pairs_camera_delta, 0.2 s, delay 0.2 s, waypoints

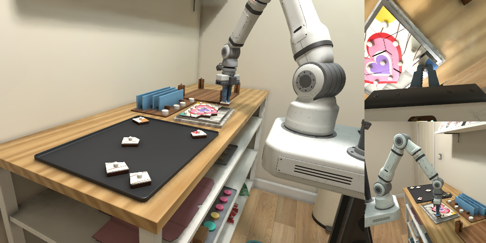R 216 -110 1160, -4 95 31, 87 -12 47, 11. Base. Camera 1200, 4 -95 -31

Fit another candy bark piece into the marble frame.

position x=-1 y=+6 z=+3 rotation rx=+0.1 ry=-0.3 rz=+0.0 grip=-11 | base forward=+0 left=+0 turn_left=+0.0
